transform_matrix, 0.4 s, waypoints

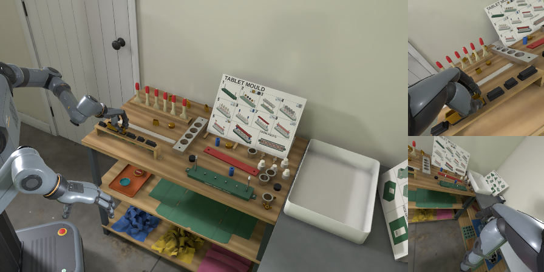R 354 -492 335, 0 0 -100, 100 0 0, 96, tips 17 -13 122, 29 106 123, 6 107 125, -18 107 121. L 527 140 94, 22 -12 -97, -75 -65 -8, 9, tips 17 -34 123, 25 -61 125, 6 -59 124, -13 -42 57. Base. Camera 414 -1166 1161, 28 71 -65, 95 -32 7
right matrix: 0.000 1.000 0.000 0.354 1.000 0.000 0.001 -0.492 0.001 0.000 -1.000 0.335; gripper: 0.096; thumb: 0.017 -0.013 0.122; index: 0.029 0.106 0.123; middle: 0.006 0.107 0.125; ring: -0.018 0.107 0.121
left matrix: 0.621 -0.753 0.215 0.527 -0.748 -0.652 -0.122 0.140 0.233 -0.085 -0.969 0.094; gripper: 0.009; thumb: 0.017 -0.034 0.123; index: 0.025 -0.061 0.125; middle: 0.006 -0.059 0.124; ring: -0.013 -0.042 0.057
base: 0.000 0.000 0.000

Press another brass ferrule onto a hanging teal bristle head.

right matrix: 0.000 1.000 0.000 0.355 1.000 0.000 0.000 -0.492 0.000 0.000 -1.000 0.336
left matrix: 0.623 -0.753 0.211 0.532 -0.748 -0.653 -0.121 0.142 0.229 -0.083 -0.970 0.118; gripper: 0.015; thumb: 0.017 -0.031 0.123; index: 0.025 -0.063 0.125; middle: 0.006 -0.061 0.124; ring: -0.013 -0.041 0.057
